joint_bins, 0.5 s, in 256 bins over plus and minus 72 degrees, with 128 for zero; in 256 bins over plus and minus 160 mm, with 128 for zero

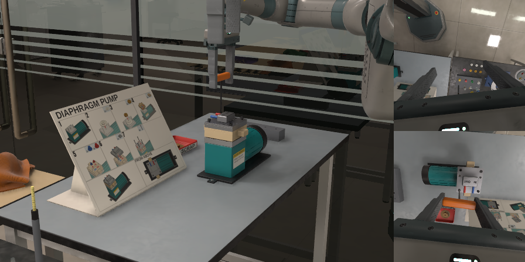R joints 84 53 -75 116 -89 101 -96, 537 -286 283, 0 0 -100, 36 93 0, 79. L joints 8 123 14 115 129 -95 28, 377 461 532, 0 0 -100, 0 100 0, 128. Torso joints 786. Base. Camera 198 1347 640, 24 -93 -30, -97 -25 0

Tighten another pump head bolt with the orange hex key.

131 128 126 127 130 127 233 138 128 129 128 127 129 127 127 255 125 128 128 128
